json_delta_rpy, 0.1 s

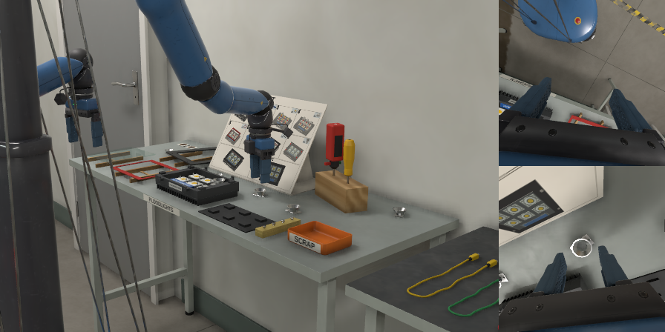R 587 -172 59, 0 0 -100, -47 -88 0, 52. L 250 208 182, 1 0 -100, 0 100 0, 94. Base. Camera -870 -1159 557, 79 56 -26, 58 -82 0

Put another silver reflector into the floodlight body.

{}
